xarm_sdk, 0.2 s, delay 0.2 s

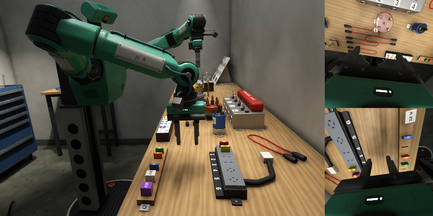R 547 -523 100, 1 0 -100, -100 -1 -1, 44. L 589 18 296, 0 0 -100, 0 -100 0, 110. Base. Camera 581 -1149 377, -16 95 -26, 99 15 -7
right.set_servo_cartesian([546.8, -523.0, 100.3, -179.6, -0.3, -89.4])
right.set_gripper_position(339)
left.set_servo_cartesian([588.9, 18.3, 296.5, -179.9, 0.2, 0.0])
left.set_gripper_position(850)
base.move(0.0, 0.0, 0.0)

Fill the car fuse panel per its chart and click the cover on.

right.set_servo_cartesian([468.0, -553.0, 89.0, -180.0, -0.3, -89.4])
left.set_servo_cartesian([588.4, 18.3, 296.7, -179.9, 0.2, 0.0])
